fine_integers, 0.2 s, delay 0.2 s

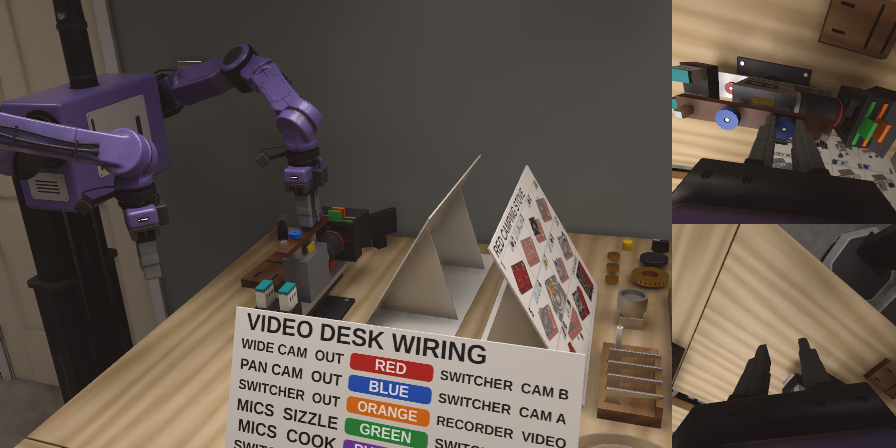R 431 -340 250, 0 -1 -100, -71 70 0, 38. L 592 -11 227, 0 0 -100, 1 100 0, 24. Base. Camera 1199 -1226 755, -38 85 -37, 92 38 -8
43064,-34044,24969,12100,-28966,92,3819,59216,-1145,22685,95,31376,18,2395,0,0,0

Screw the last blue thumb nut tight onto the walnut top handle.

43036,-34027,24997,12101,-28968,103,3819,59150,-1099,22674,-897,31361,32,42,-18,2,2
